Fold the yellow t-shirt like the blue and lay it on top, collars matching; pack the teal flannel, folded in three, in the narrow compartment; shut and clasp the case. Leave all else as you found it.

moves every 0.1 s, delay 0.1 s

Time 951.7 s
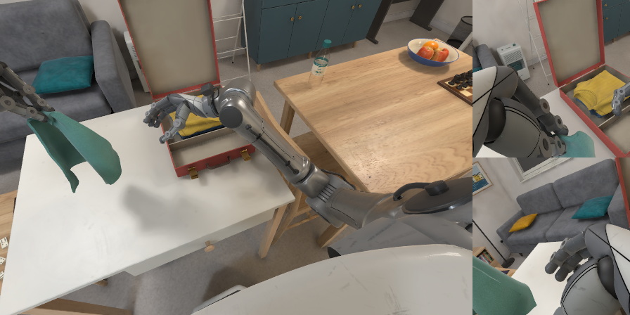C553 R447610358429548448441500581060t512513634i525589635m507588635r489589631e560631316 L404577338542591507516500401000t517460635i527445636m506443635r489449631e347551231 E476553

Lt503475490
Lt503475490
Lt503475490
Lt503475490
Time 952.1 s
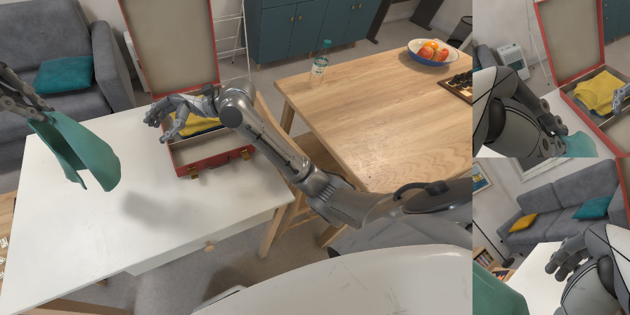C553 R447610358429548448441500581060t512513634i525589635m507588635r489589631e560631316 L404577338542591507516500401000t517460635i527445636m506443635r489449631e347551231 E476553

Lt503475490
Lt503475490
Lt503475490
Lt503475490
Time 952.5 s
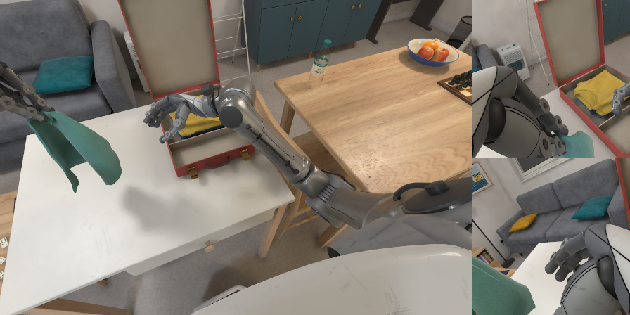C553 R447610358429548448441500581060t512513634i525589635m507588635r489589631e560631316 L404577338542591507516500401000t517460635i527445636m506443635r489449631e347551231 E476553

Lt503475490
Lt503475490
Lt503475490
Lt503475490
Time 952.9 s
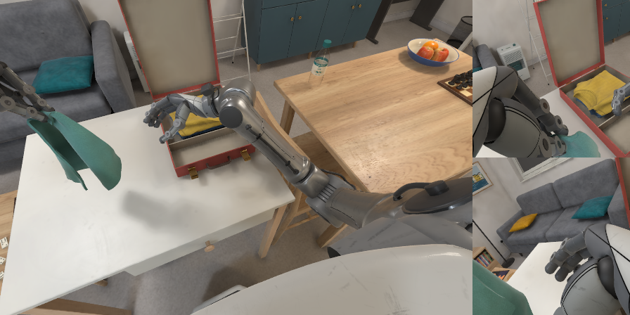C553 R447610358429548448441500581060t512513634i525589635m507588635r489589631e560631316 L404577338542591507516500401000t517460635i527445636m506443635r489449631e347551231 E476553

Lt503475490
Lt503475490
Lt503475490
Lt503475490
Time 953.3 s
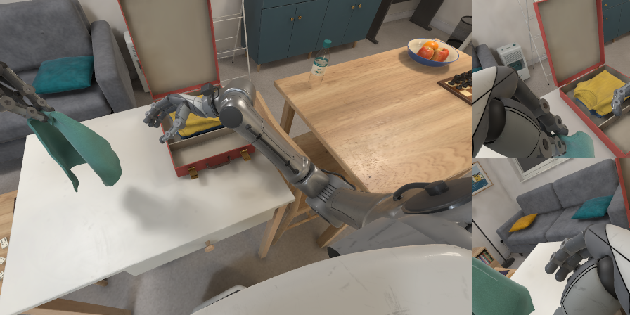C553 R447610358429548448441500581060t512513634i525589635m507588635r489589631e560631316 L404577338542591507516500401000t517460635i527445636m506443635r489449631e347551231 E476553

Lt503475490
Lt503475490
Lt503475490
Lt503475490
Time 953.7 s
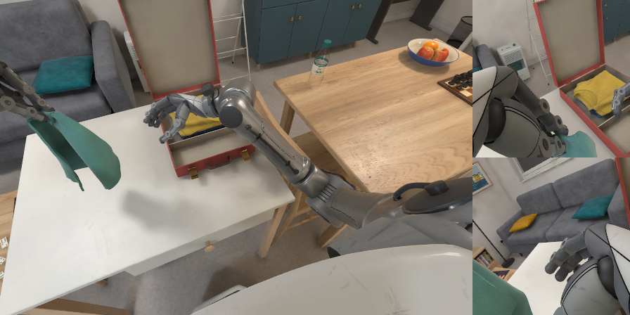C553 R447610358429548448441500581060t512513634i525589635m507588635r489589631e560631316 L404577338542591507516500401000t517460635i527445636m506443635r489449631e347551231 E476553

Lt503475490
Lt503475490
Lt503475490
Lt503475490
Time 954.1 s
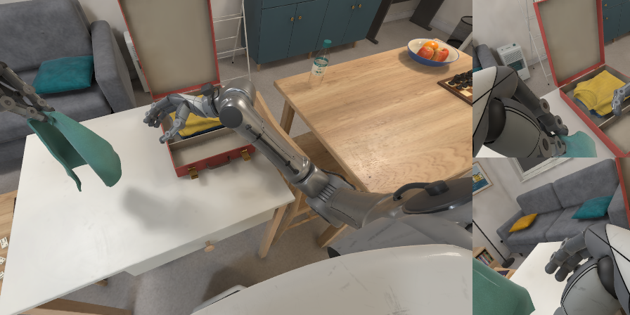C553 R447610358429548448441500581060t512513634i525589635m507588635r489589631e560631316 L404577338542591507516500401000t517460635i527445636m506443635r489449631e347551231 E476553

Lt503475490
Lt503475490
Lt503475490
Lt503475490
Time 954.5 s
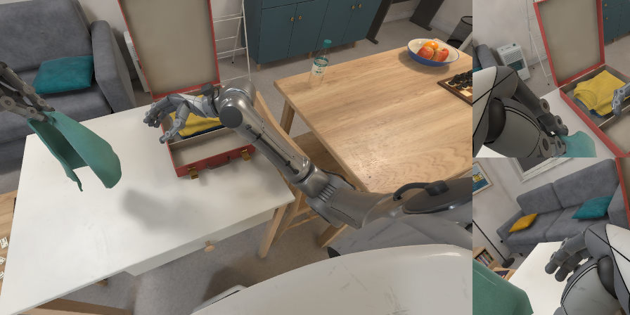C553 R447610358429548448441500581060t512513634i525589635m507588635r489589631e560631316 L404577338542591507516500401000t517460635i527445636m506443635r489449631e347551231 E476553

Lt503475490
Lt503475490
L501498499500500501500t503475490
L501498499500500503500t503475490
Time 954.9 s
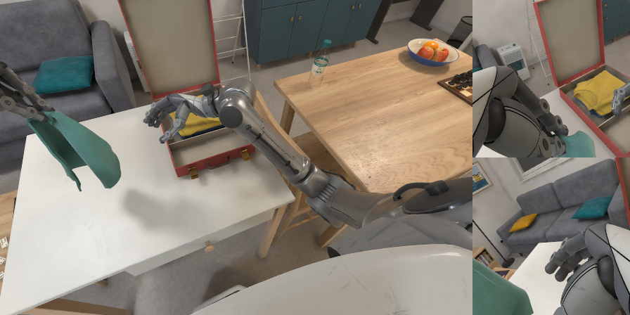C553 R447610358429548448441500581060t512513634i525589635m507588635r489589631e560631316 L404577338541591507516500401000t517460635i527445636m506443635r489449631e347551231 E476553

L501499499499500505500t503475490
L502499500499500508500t503475490
L501498500498500511500t503475490
L500497500498500513500t503475490
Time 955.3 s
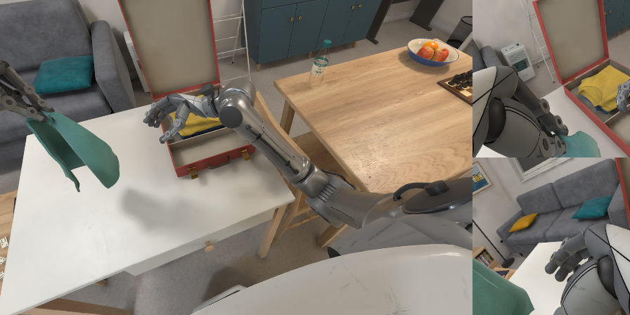C553 R447610358429548448441500581060t512513634i525589635m507588635r489589631e560631316 L403577338532595505516500401000t517460635i527445636m506443635r489449631e347549234 E476553

L500497499498500515500t503475490
L501498499498500516500t503475490
L501499500497500516500t503475490
L501499500497500516500t503475490
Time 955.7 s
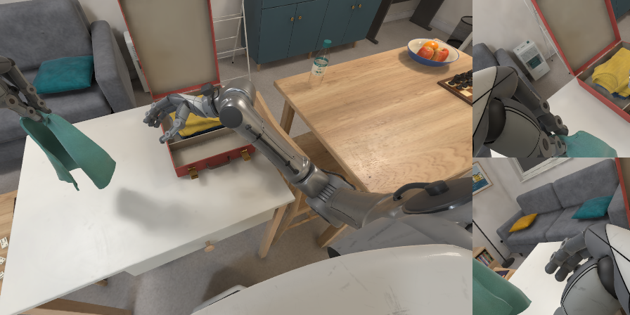C553 R447610358429548448441500581060t512513634i525589635m507588635r489589631e560631316 L402577338511599502515501401000t517460635i527445636m506442635r489449631e348546241 E476553

L501499500497500516500t503475490
L501498499497500516500t503475490
L501498499498500516500t503475490
L500499499498500516500t503475490
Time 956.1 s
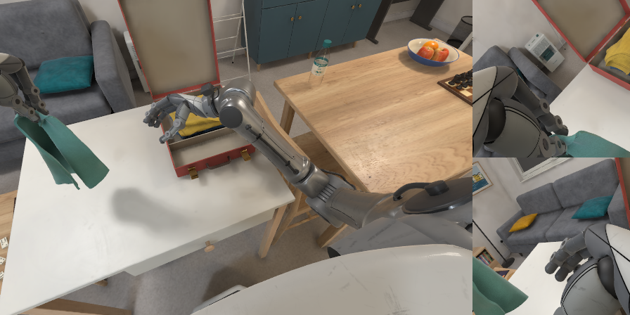C553 R447610358429548448441500581060t512513634i525589635m507588635r489589631e560631316 L401577338488599499515501401000t517460635i527445636m506442635r489449631e351544249 E476553

L500500500497500516500t503475490
L500500500497500516500t503475490
L501500500497500516500t503475490
L500500499498500515500t503475490
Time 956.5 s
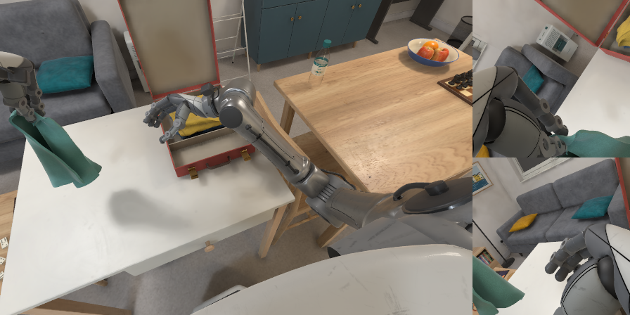C553 R447610358429548448441500581060t512513634i525589635m507588635r489589631e560631316 L399577338467594495515500401000t517460635i527445636m506442635r489449631e354542257 E476553

L501500499498500513500t503475490
L500500499498500511500t503475490
L500499500498500508500t503475490
L500499500499500505500t503475490
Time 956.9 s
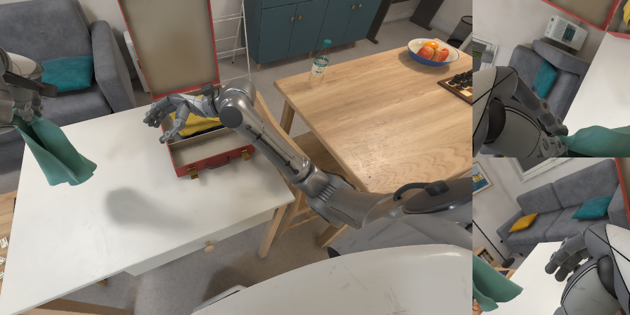C553 R447610358429548448441500581060t512513634i525589635m507588635r489589631e560631316 L398577338452588493515500401000t517460635i527445636m506442635r489449631e356541262 E476553

Lt503475490
L501499498500500501500t503475490
L501499498t503475490
Lt503475490
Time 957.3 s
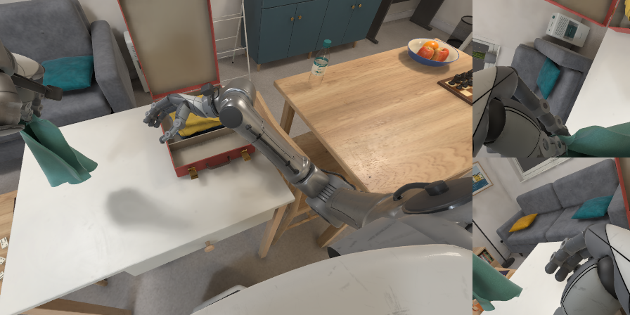C553 R447610358429548448441500581060t512513634i525589635m507588635r489589631e560631316 L398577338450587493515500401000t517460635i527445636m506442635r489449631e357541263 E476553

Lt503475490
Lt503475490
Lt503475490
Lt503475490
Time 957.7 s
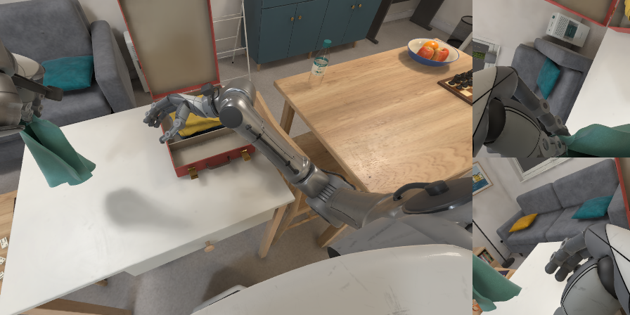C553 R447610358429548448441500581060t512513634i525589635m507588635r489589631e560631316 L398577338451587493515500401000t517460635i527445636m506442635r489449631e357541263 E476553

Lt503475490
Rt500502500i500499500 Lt503475490
R500500498500501501500t501505500i500496500m500496500r500496500 Lt503475490
R498501497t501508500i500492500m500493500r500493500 Lt503475490
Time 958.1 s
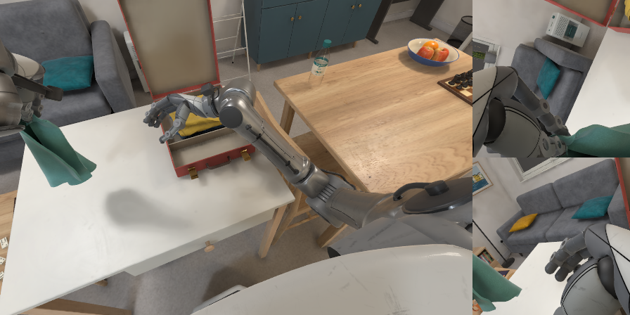C553 R447610358429547448441500581057t513515634i525588635m507588635r489589631e560631316 L398577338451587493515500401000t517460635i527445636m506442635r489449631e357541263 E476553

R495502494499502501500t502510501i500490501m500490500r500490500 Lt503475490
R492504492499504502500t502510501i500489501m500489500r500489500 Lt503475490
R488507489499505503500t501509500i500490500m500495500r500490500 L501499499t503475490
R484508487498507504500t501503500i500495500m500495500r500495500 Lt503475490
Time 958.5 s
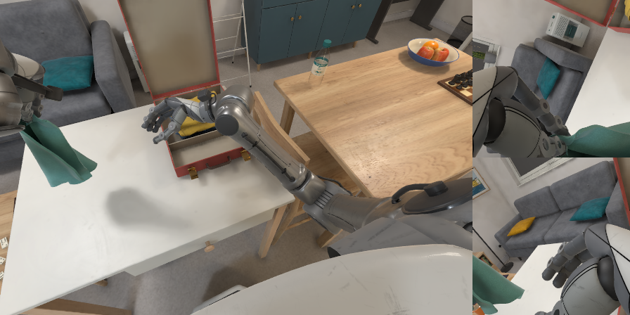C553 R444612355425545451445500584033t515526634i525575636m507576635r489575631e557634310 L398577338451587492515500401000t517460635i527445636m506442635r489449631e357541263 E476553

R482509486498508505500m500499500r500497500e484511472 Lt503475490
R482509485498508505500t500505499i500496499m500497499e489509475 Lt503475490
R483508486498508505500t500501500i500499500m500498500e492507479 Lt503475490
R484508487497509505500t500503499i500497499m500499500e492508480 Lt503475490
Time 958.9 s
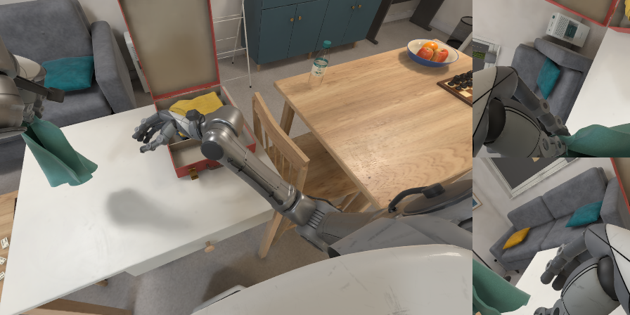C553 R436616350417538459455499589026t515530634i525571635m506573635r489573631e552639300 L398578338451587492515500401000t517460635i527445636m506442635r489449631e357542263 E476553

R485507487497509505500t500509498i499495499m500497500e491507479 Lt503475490
R486507488498508505500t500501500i500499500m500499500e489507479 Lt503475490
R485507488498507504500t500498501i500503501e488506480 Lt503475490
R484507488498507504500t499495501e487505482 Lt503475490
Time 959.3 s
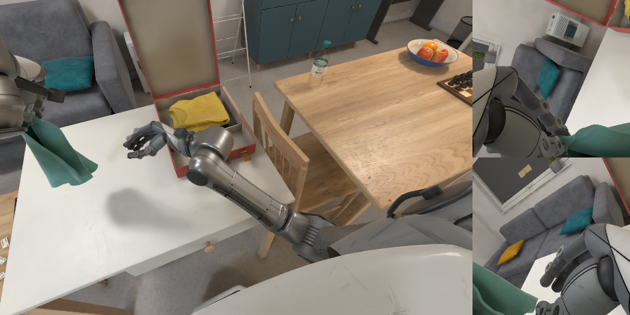C553 R429619346411531467465500594022t516532634i525569635m506571635r489573631e548642292 L398578338451587492515500401000t517460635i527445636m506442635r489449631e357542263 E476553

R482507488498505504500e488503486 Lt503475490
R480507487499503503500e487502492 Lt503475490
R478507487500502502500e487500496 Lt503475490
R477506488500502502500e485500496 Lt503475490
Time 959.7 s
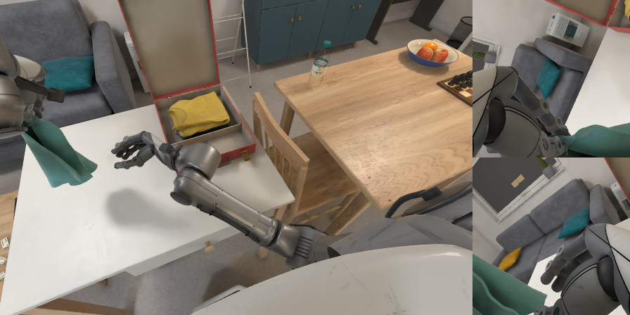C553 R420622341408527472471500596026t515530634i525572636m506571635r489573631e543643287 L398578338451587492515500401000t517460635i527445636m506442635r489449631e357542263 E476553

R477505489500502502500e482499494 Lt503475490
R476504489e478499490 Lt503475490
R476503489499501501500e478498493 Lt503475490
R476502491e481497500 Lt503475490
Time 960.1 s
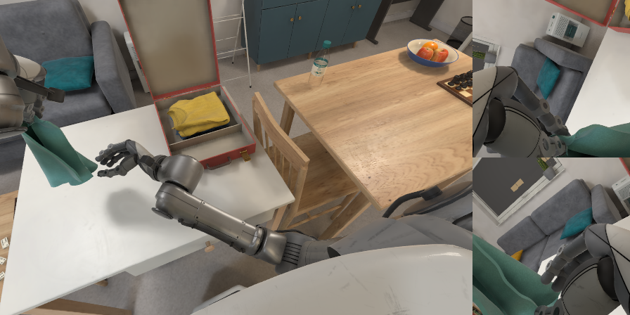C553 R411624337407526473472500596026t515530634i525572636m506571635r489573631e537643284 L398578338451587493515500401000t517460635i527445636m506442635r489449631e357542263 E476553

R479502493e485496506 Lt503475490
R483501494e489495509 Lt503475490
R488500496e493496510 Lt503475490
R493500496e496497509 Lt503475490
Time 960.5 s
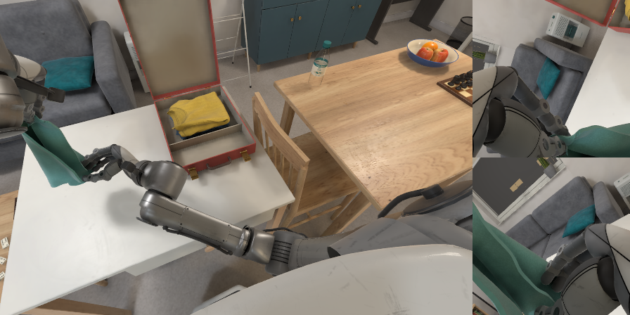C553 R403625335407525474473500596026t515530634i525572636m506571635r489573631e531642285 L398578338451587493515500401000t517460635i527445636m506442635r489449631e357542263 E476553

R497500498 Lt503475490
Lt503475490
Lt503475490
Lt503475490
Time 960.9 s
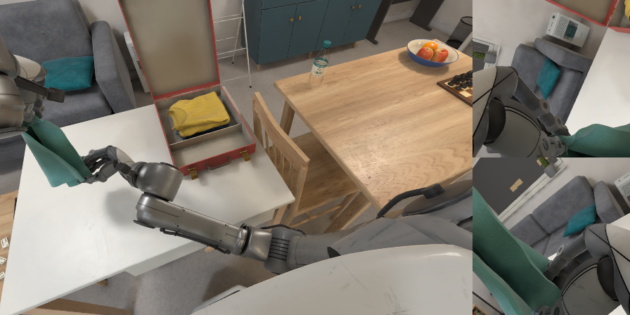C553 R401625334407525474473500596026t515530634i525572636m506571635r489573631e530641287 L398578338451587493515500401000t517460635i527445636m506442635r489449631e357542263 E476553

Lt503475490
Lt503475490
Lt503475490
Lt503475490
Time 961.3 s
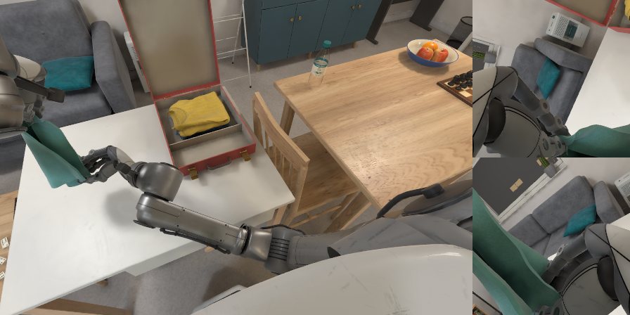C553 R401625334407525474473500596026t515530634i525572636m506571635r489573631e530641287 L398578338451587493515500401000t517460635i527445636m506442635r489449631e357542263 E476553

Lt503475490
Lt503475490
Lt503475490
Lt503475490
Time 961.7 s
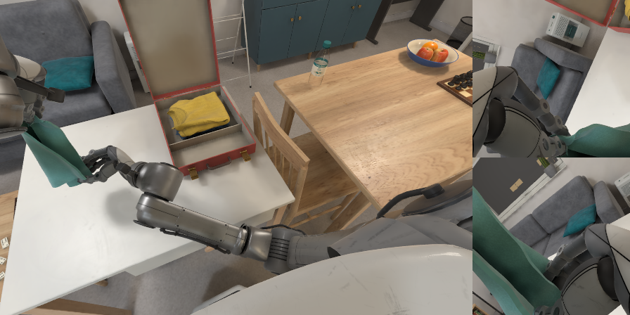C553 R401625334407525474473500596026t515530634i525572636m506571635r489573631e530641287 L398578338451587493515500401000t517460635i527445636m506442635r489449631e357542263 E476553

Lt503475490
Lt503475490
Lt503475490
Lt503475490
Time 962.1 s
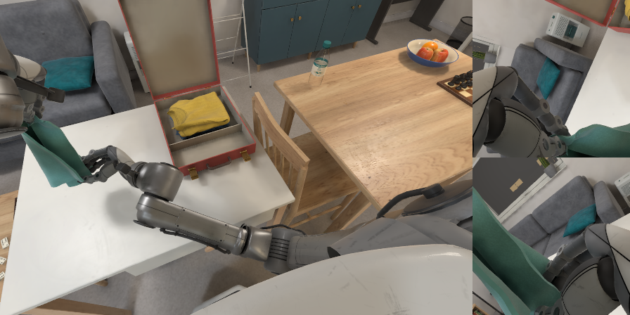C553 R401625334407525474473500596026t515530634i525572636m506571635r489573631e530641287 L398578338451587493515500401000t517460635i527445636m506442635r489449631e357542263 E476553

Lt503475490
Lt503475490
Rt500501500i500498499m500499500r500499500 Lt503475490
Rt501504500i500494499m500496500r500496500 Lt503475490
Ri500495500m500495500r500495500 Lt503475490
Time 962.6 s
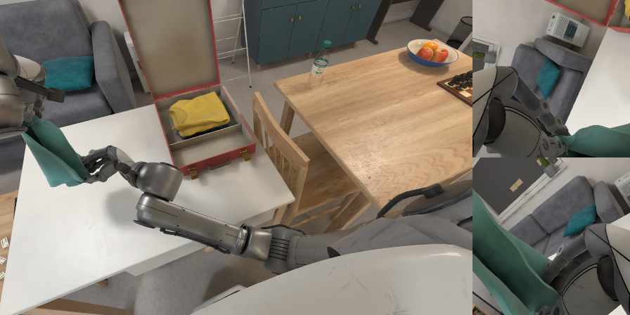C553 R401625334407525474473500596023t515531634i525569635m506570635r489571631e530641287 L398578338451587493515500401000t517460635i527445636m506442635r489449631e357542263 E476553

Rt501504500m500495500r500495500 Lt503475490
Rt500503500i500496500m500495500r500495500 Lt503475490
Rt500503500i500495500m500495500r500495500 Lt503475490
Rt500503500i500495500m500495500r500495500 Lt503475490
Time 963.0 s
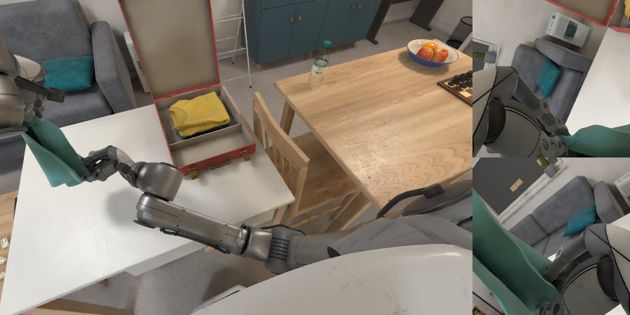C553 R401625334407525474473500596012t516535634i525564635m506563635r489564631e530641287 L398578338451587493515500401000t517460635i527445636m506442635r489449631e357542263 E476553

Rt500503500i500495500m500495500r500495500 Lt503475490
Rt500503500i500495500m500495500r500495500 Lt503475490
Rt501503500i500495500m500495500r500495500 Lt503475490
Rt501504501i500495500m500495500r500495500 Lt503475490
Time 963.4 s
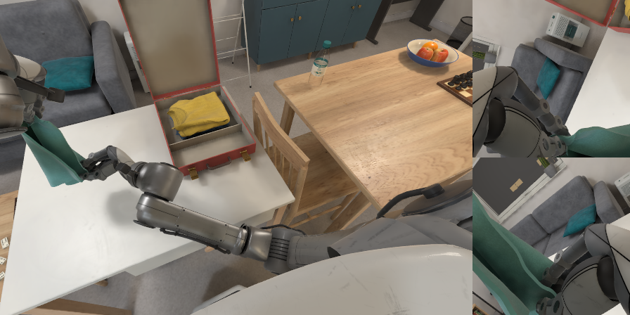C553 R401625334407525474473500596004t517538634i525559636m506558635r489559631e530641287 L398578338451587493515500401000t517460635i527445636m506442635r489449631e357542263 E476553

Ri500494499m500495500r500495500 Lt503475490
Rt501507500i500493499m500494500r500495500 Lt503475490
Rt501507498i499495498m500497498 Lt503475490
Rt502517495i497491497m499494497 Lt503475490
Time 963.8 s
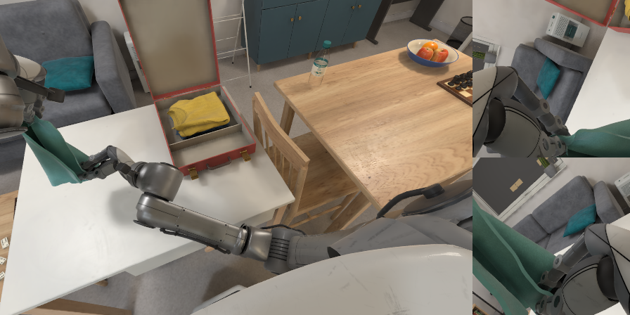C553 R401625334407525474473500596002t516537636i526555636m507555637r489552632e530641287 L398578338451587493515500401000t517460635i527445636m506442635r489449631e357542263 E476553

Rt503526491i496487495m499491496 Lt503475490
Rt504530489i496485494m499490495 Lt503475490
Rt504529489 Lt503475490
Rt504529489 Lt503475490
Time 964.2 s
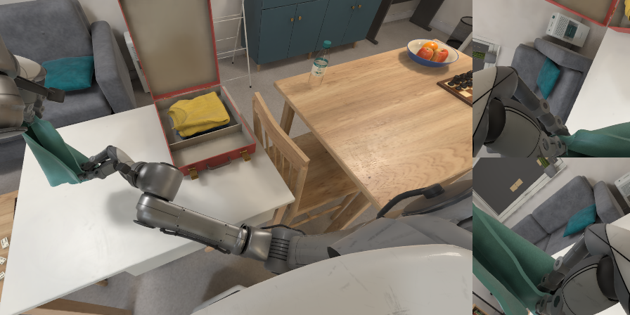C553 R401625334407525474473500596000t516538636i525555636m506554636r489552631e530641287 L398578338451587493515500401000t517460635i527445636m506442635r489449631e357542263 E476553

Rt504529489 Lt503475490
Rt504529489 Lt503475490
Rt504529489 Lt503475490
Rt504529489 Lt503475490
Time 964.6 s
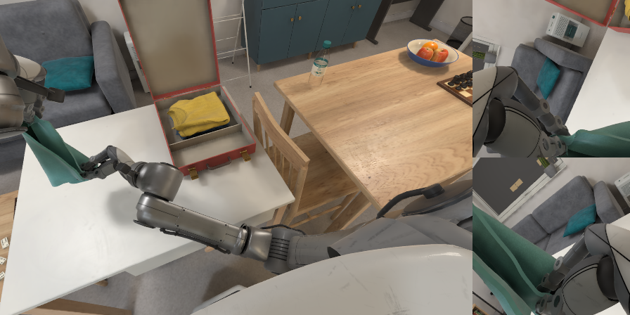C553 R401625334407525474473500596000t516538636i524555636m506554636r489552631e530641287 L398578338451587493515500401000t517460635i527445636m506442635r489449631e357542263 E476553

Rt504529489 Lt503475490
Rt504529489 Lt503475490
Rt504529489 Lt503475490
Rt504529489 Lt503475490
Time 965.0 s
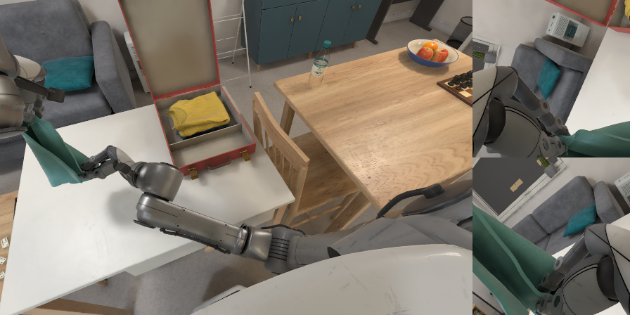C553 R401625334407525474473500596000t516538636i524555636m506554636r489552631e530641287 L398578338451587493515500401000t517460635i527445636m506442635r489449631e357542263 E476553

Rt504529489 Lt503475490
Rt504529489 Lt503475490
Rt504529489 Lt503475490
Rt504529489 Lt503475490
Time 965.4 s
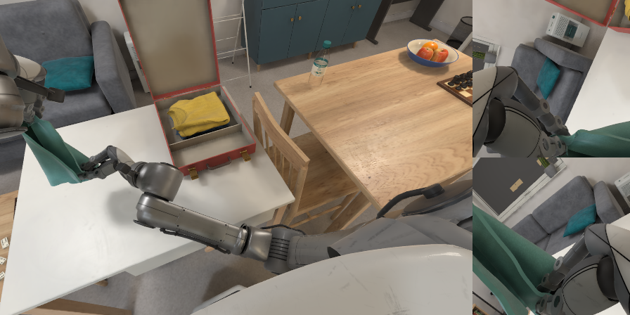C553 R401625334407525474473500596000t516538636i524555636m506554636r489552631e530641287 L398578338451587493515500401000t517460635i527445636m506442635r489449631e357542263 E476553

Rt504529489 Lt503475490
Rt504529489 Lt503475490
Rt504529489 Lt503475490
Rt504529489 Lt503475490
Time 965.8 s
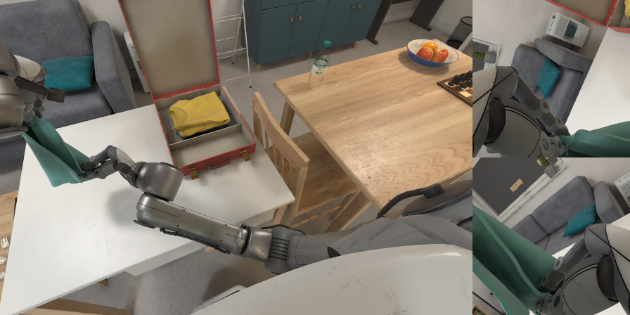C553 R401625334407525474473500596000t516538636i524555636m506554636r489552631e530641287 L398578338451587493515500401000t517460635i527445636m506442635r489449631e357542263 E476553

Rt504529489 Lt503475490
Rt504529489 Lt503475490
Rt504529489 Lt503475490
Rt504529489 Lt503475490
R501498500t504529489 Lt503475490
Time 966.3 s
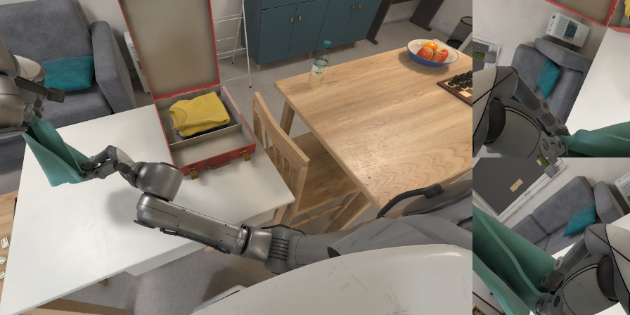C553 R401625334407525474473500596000t516538636i524555636m506554636r489552631e530641287 L398578338451587493515500401000t517460635i527445636m506442635r489449631e357542263 E476553

R502497501501500499500t504529489 L501500500t503475490
R503497502501500498500t504529489 L499500500500500499500t503475490
R504497504501499497500t504529489 L498500501t503475490
R504497505502499496500t504529489 L497499502501499498500t503475490
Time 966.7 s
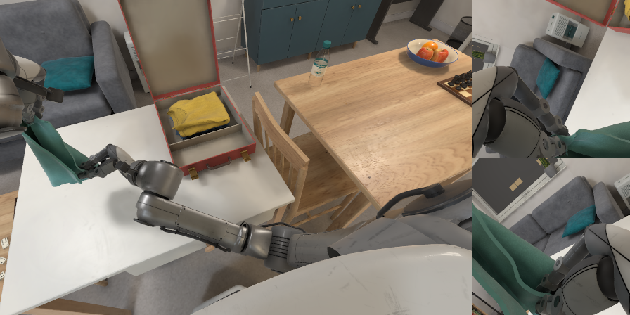C553 R402624335408528474472500596000t516538636i524555636m506554636r489552631e531641290 L397578339452587492515500401000t517460635i527445636m506442635r489449631e357542262 E476553

R505497507502499495500t504529489 L496499502501499497500t503475490
R506496509503499494500t504529489 L494499503501499496500t503475490
R508495510503498493500t504529489e509490533 L493499503501499496500t503475490
R508494512503498493500t504529489e512485542 L492500504502499495500t503475490
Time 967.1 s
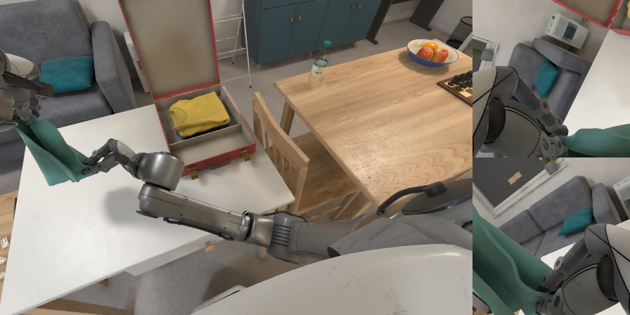C553 R404624339411536473471499596000t516538636i524555636m506554636r489552631e533638299 L395578340456590493517500401000t517460635i527445636m506442635r489449631e355542260 E476553

R509494514504498492500t504529489e512482544 L492501505502499494500t503475490
R509493515504498491500t504529489e506483536 L490502505502499494500t503475490
R509491515505497489500t504529489e502484531 L489502505502499493500t503475490
R509490516505497489500t504529489e501481532 L489503505502499493500t503475490
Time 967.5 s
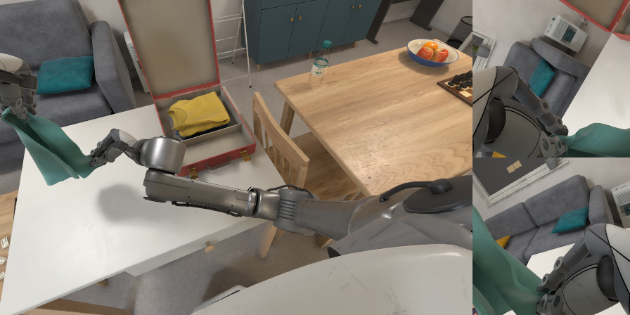C553 R407622345417549473468497595000t516538636i524555636m506554636r489552631e537632313 L391579342465593495518501402000t517460635i527445636m506442635r489449631e353544255 E476553

R509489517505497488500t504529489 L489504506502499493500t503475490
R509489518505497488500t504529489 L489504507502499492500t503475490
R509488518506497487500t504529489 L488505507502498492500t503475490
R508487519506497487500t504529489 L488506507502498492500t503475490
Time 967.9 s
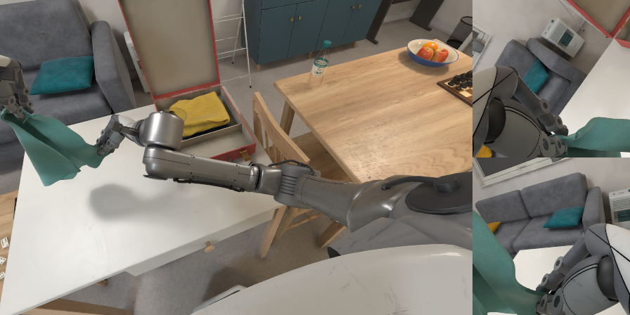C553 R411619352428564474463496593000t516538636i524555636m506554636r489552631e538622327 L386582345476597496520501402000t517460635i527445636m506442635r489449631e351546251 E476553

R508486519506497487500t504529489 L489506507502499492500t503475490
R508486518506497487500t504529489 L489507508503499491500t503475490
R507485518506497487500t504529489 L490508508503498491500t503475490
R506485518506497487500t504529489 L490508508503498492500t503475490
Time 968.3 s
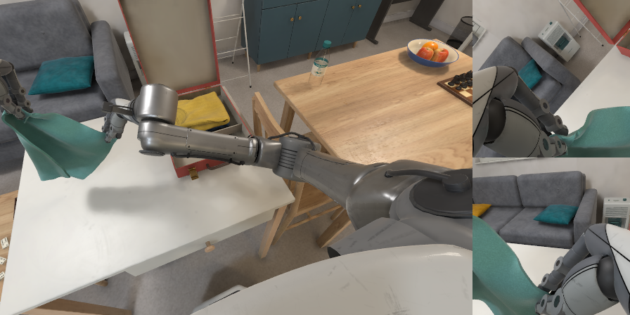C553 R414614360442578477459496591000t516538636i524555636m506554636r489552631e536610338 L381585349488599499522501402000t517460635i527445636m506442635r489449631e350549247 E476553

R506485518506497487500t504529489e492464526 L491509508502499492500t503475490
R505485517506497487500t504529489 L492510508502499492500t503475490e500507499
R504484516505497487500t504529489 L493510509502498492500t503475490e500506499
R503485515505497488500t504529489 L494509508502498493500t503475490
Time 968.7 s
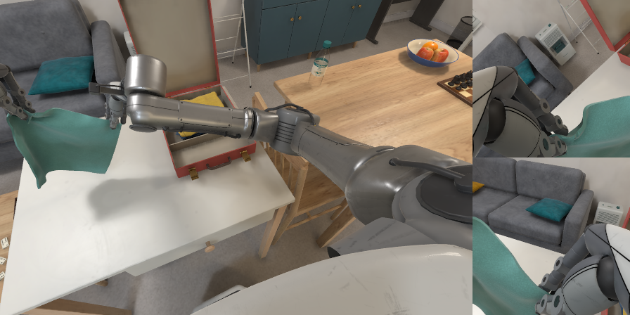C553 R416609368458589482454497589000t516538636i524554636m506554636r489552631e533597347 L378590353500600501524501403000t517460635i527445636m506442635r489449631e350552246 E476553

R503486514505497489500t504529489 L495509507502499493500t503475490
R503486513505498490500t504529489 L496508507502499493500t503475490
R502487512505498490500t504529489 L496509507502499493500t503475490
R501488510504498491500t504529489 L497508507502499494500t503475490
